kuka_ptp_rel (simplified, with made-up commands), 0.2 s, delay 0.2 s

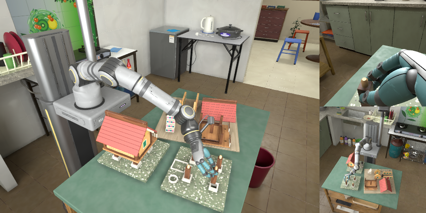R joints 15 67 31 62 75 -45 -17, 742 -65 102, 72 11 -69, 15 -99 0, 12, tips 10 27 106, 18 51 107, 3 53 107. Torso joints 581. Base. Camera 839 -556 641, -46 72 -52, 84 54 -1

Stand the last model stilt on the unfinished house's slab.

PTP_REL {A1 -0.01, A2 -0.05, A3 -0.02, A4 0.17, A5 -0.08, A6 -0.04, A7 0.17}
GRIP(0.0)
